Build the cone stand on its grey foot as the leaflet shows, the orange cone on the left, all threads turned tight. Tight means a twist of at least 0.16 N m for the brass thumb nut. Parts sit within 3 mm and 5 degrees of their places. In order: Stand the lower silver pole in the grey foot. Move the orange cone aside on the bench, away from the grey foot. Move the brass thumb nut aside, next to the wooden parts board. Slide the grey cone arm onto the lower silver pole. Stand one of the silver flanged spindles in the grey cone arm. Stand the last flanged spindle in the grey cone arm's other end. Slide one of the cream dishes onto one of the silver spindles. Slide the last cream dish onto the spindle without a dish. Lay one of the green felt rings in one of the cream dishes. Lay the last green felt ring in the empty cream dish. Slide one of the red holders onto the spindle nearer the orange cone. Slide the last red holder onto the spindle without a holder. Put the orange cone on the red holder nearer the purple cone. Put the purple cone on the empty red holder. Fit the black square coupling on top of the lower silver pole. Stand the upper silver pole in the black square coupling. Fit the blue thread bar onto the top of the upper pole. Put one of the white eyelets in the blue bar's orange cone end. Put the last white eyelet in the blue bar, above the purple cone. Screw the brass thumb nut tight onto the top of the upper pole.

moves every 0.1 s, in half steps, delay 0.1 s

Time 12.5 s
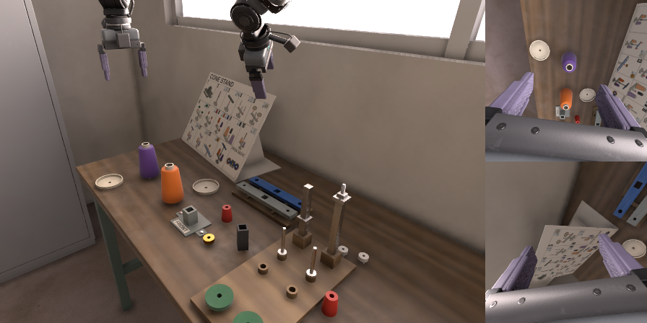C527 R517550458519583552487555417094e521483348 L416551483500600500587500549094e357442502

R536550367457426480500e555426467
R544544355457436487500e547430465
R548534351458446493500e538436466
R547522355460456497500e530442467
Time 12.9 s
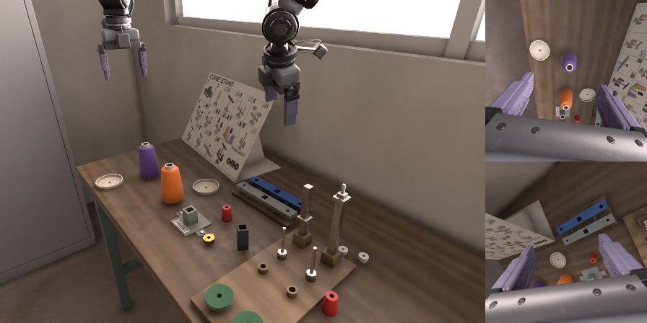C527 R526561428508595531540525412094e534467340 L416551483500600500587500549094e357442502

R540512365463464502500e523448470
R534506383469472504500e518456476
R527502405476480505500e513466480
R518498430482488504500e508476486
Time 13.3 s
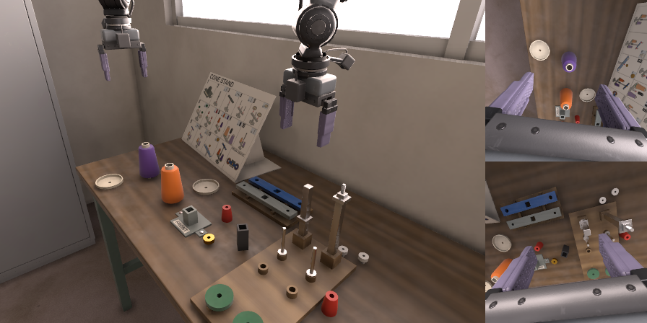C527 R535563399502600507562504422094e539455333 L416551483500600500587500549094e357442502

R510498457488492503500e503488492
R503500482e501494498
R501500496
hold
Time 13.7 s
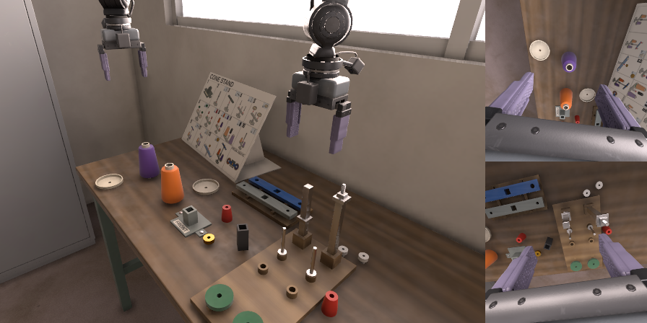C527 R536563391500600500566500425094e540452330 L416551483500600500587500549094e357442502

hold
R499500502500500500460
R499500502500500500460
R500500500500500500460
hold
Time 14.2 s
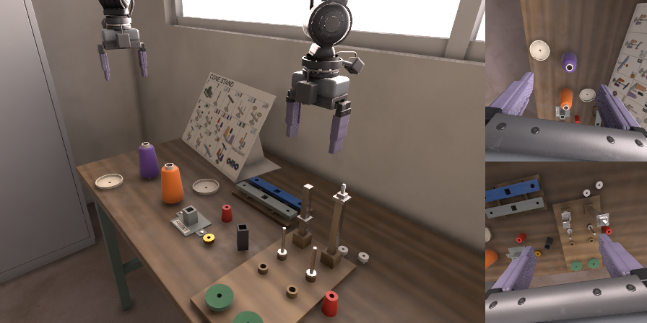C527 R536563391500600500566500425087e540452330 L416551483500600500587500549094e357442502

R500500500500500500462
hold
hold
hold
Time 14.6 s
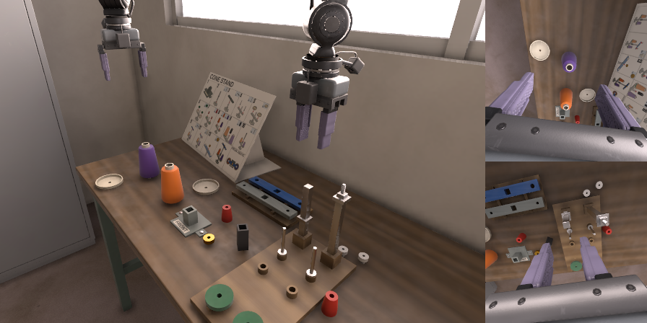C527 R536563391500600500566500425042e540452330 L416551483500600500587500549094e357442502

hold
R500520500
R502550501500498500500
R502566501
R502570501
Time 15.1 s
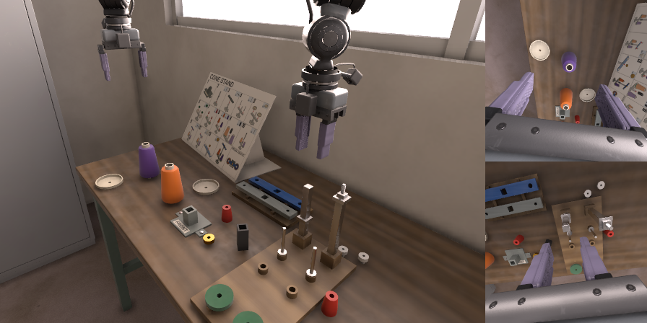C527 R537570392500600500567500426042e539455332 L416551483500600500587500549094e357442502

R503570500
R502570501
R502564501
R500558500
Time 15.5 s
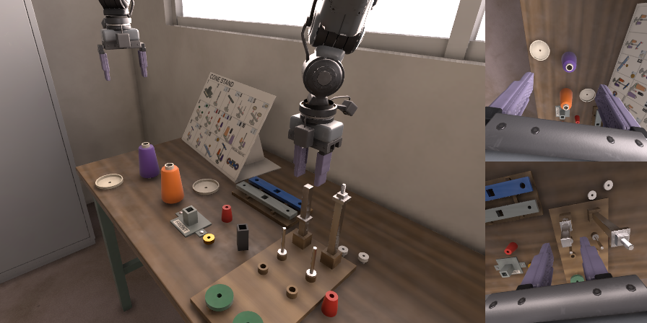C527 R537586392500600500567500426042e535464337 L416551483500600500587500549094e357442502

R500554500
R500552500
R500552500
R500554500
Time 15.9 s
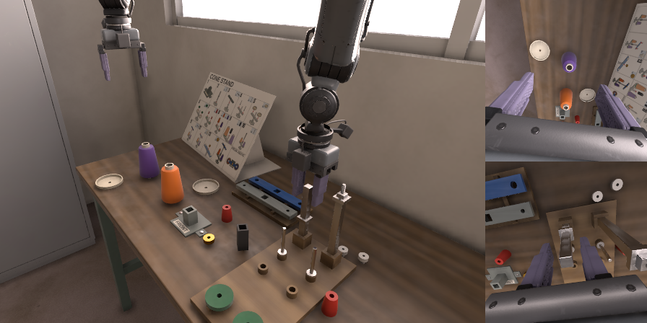C527 R537598392500600500567500426042e531472342 L416551483500600500587500549094e357442502

R500546500
R500534500
R502520501
hold
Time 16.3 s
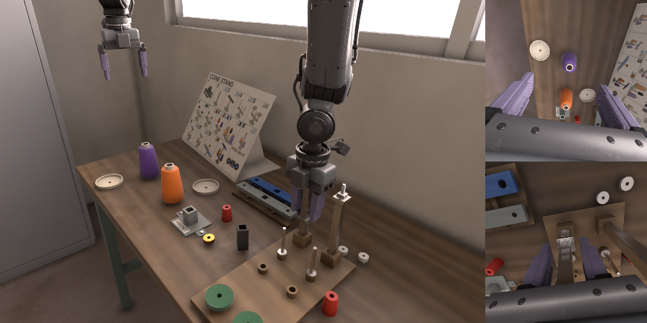C527 R537607392500600500567500426042e525479346 L416551483500600500587500549094e357442502

R500500500
R500500500500500500460
R500500500500500500460
R498500499500500500460
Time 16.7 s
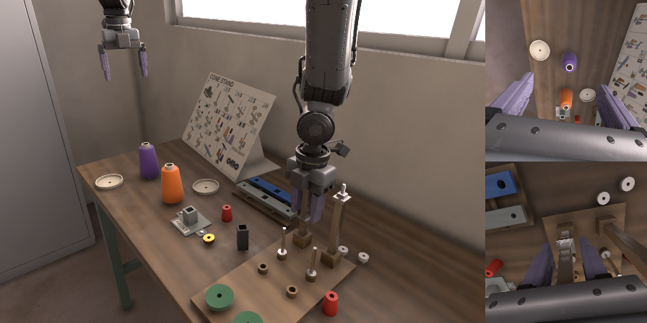C527 R537607392500600500567500426042e524479347 L416551483500600500587500549094e357442502

hold
R500500500
hold
hold
hold
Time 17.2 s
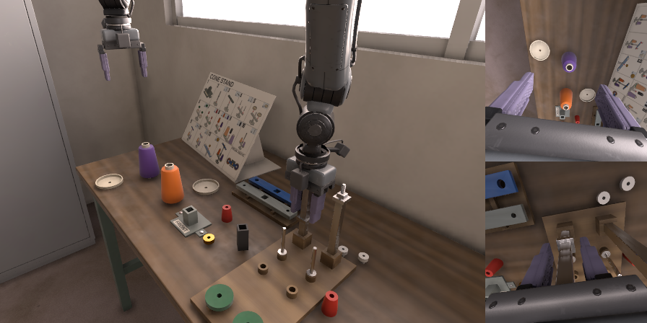C527 R537607392500600500567500426042e524479346 L416551483500600500587500549094e357442502

R500500500500500500471
hold
hold
hold
R500478500
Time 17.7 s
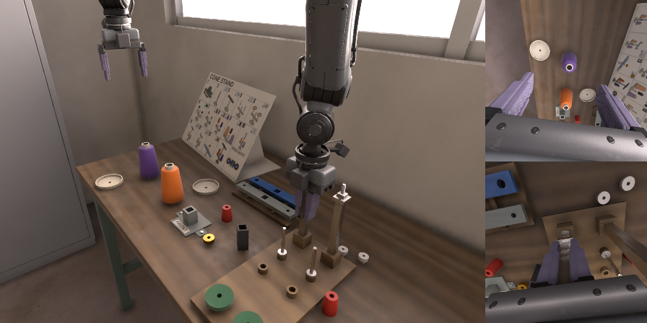C527 R537607392500600500567500426016e524479347 L416551483500600500587500549094e357442502

R500456500
R503446500
R496450502
R463460512e518474493
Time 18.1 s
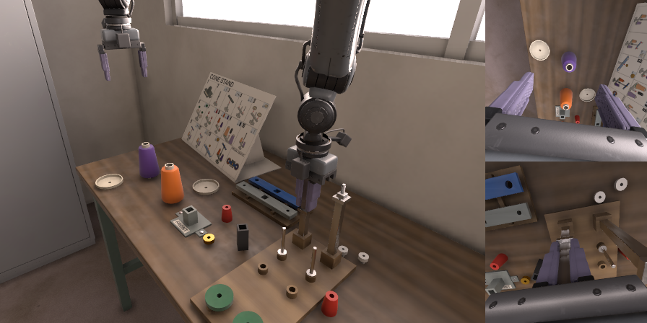C527 R537600392500600500567500426016e529474343 L416551483500600500587500549094e357442502

R430472522500502500500
R412484526 L499500502
R411492528
R410494530499502502500
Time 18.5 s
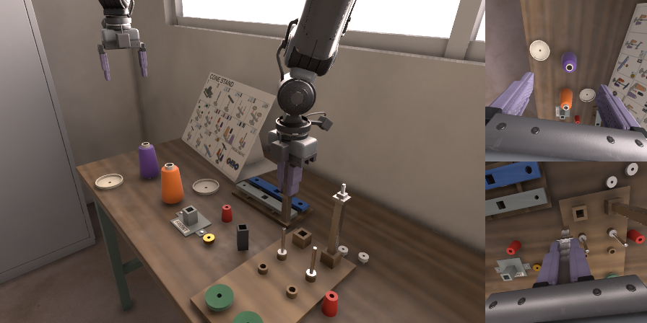C527 R524593396501600500566500425016e531471342 L416551484500600500587500549094e357442502

R410496530
R410496530
R411496528500502500500
R408496528
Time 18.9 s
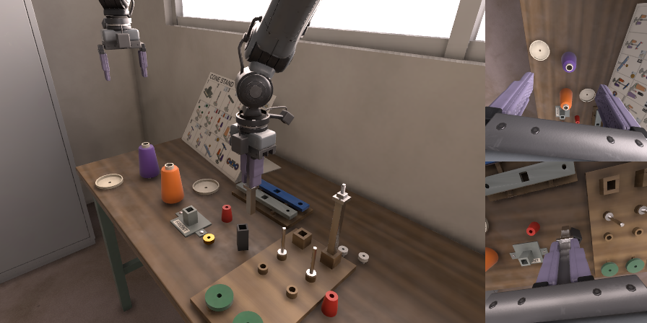C527 R504592402500600500565500424016e526476349 L416551483500600500587500549094e357442502

R410496530
R411494528500502500500
R411496528e462518544
R414508528e453520545
